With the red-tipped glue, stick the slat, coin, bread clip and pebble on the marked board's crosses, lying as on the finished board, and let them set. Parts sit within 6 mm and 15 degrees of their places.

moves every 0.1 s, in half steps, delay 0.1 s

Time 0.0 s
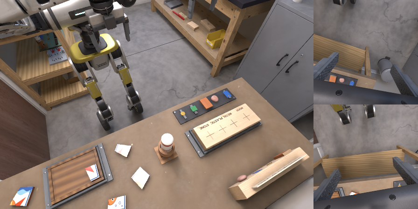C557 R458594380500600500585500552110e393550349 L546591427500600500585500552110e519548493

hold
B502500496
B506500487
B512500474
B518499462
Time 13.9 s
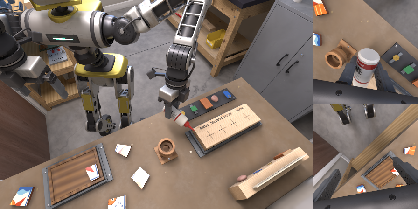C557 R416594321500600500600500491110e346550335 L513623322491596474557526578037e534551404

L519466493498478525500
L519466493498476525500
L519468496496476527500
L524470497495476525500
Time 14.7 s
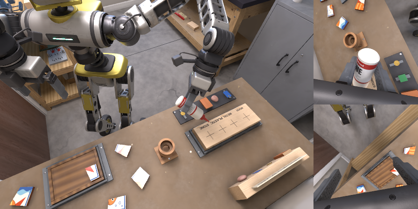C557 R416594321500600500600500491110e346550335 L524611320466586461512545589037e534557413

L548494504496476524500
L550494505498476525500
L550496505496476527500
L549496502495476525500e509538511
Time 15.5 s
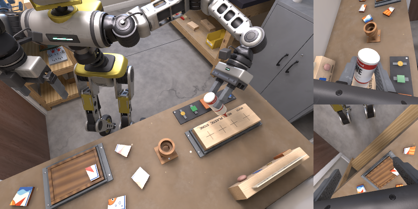C557 R416594321500600500600500491110e346550335 L546609322452566442462544581037e538571417

L551494503498476525500e508538498
L553494504496476524500e507534497
L553496504495476525500e505530496
L551494503495476525500e506534494
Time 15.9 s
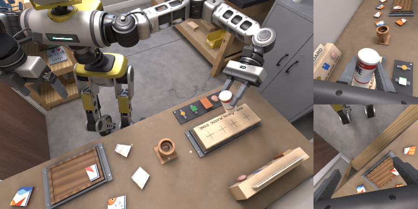C557 R416595321500600500600500491110e346550335 L558608323452554431440537571037e539579417

L551494503498478525500e506536492
L554494503498478525500e506532487
L554494503496476527500e505528489
L553494504495476525500e503526488
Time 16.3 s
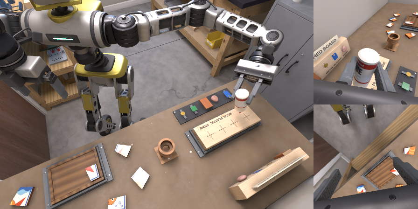C557 R416594321500600500600500491110e346550335 L569606323455543422422524558037e540586414

L553494504495476525500e505530486
L555494504496476527500e505524482
L553496504498476525500e504524483
L544506503497480519500e502526487
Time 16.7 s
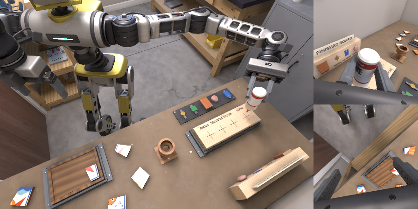C557 R416594321500600500600500491110e346550335 L582605324463532413410508542037e541592410

L532518502497486515500e502524487
L516526501e501526488
L504526501e497526493
L500516500
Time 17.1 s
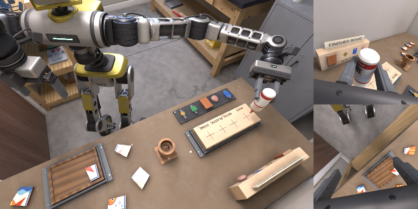C557 R416594321500600500600500491110e346550335 L587609324467528410406500534037e541597408

L502506501
hold
hold
L498510499
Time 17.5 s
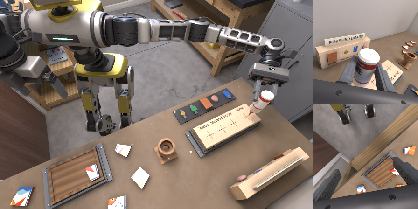C557 R416594321500600500600500491110e346550335 L587611325467528410406500534037e541598408

L497520498
L498522499e496518499
L497520501e497522498
L499514502
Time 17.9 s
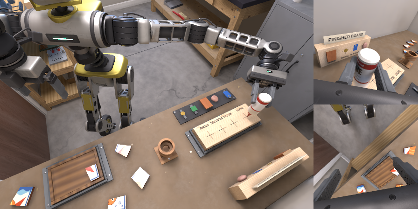C557 R416594321500600500600500491110e346550335 L587615324467528410406501534037e541601407

L500504500502500501500
hold
L500504500
L500502500
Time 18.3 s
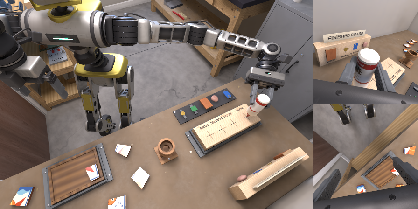C557 R416594321500600500600500491110e346550335 L587616324467528410406500534037e541601407

L498492499
L494480498e498504503
L478472490e494512513
L460472480e488514525
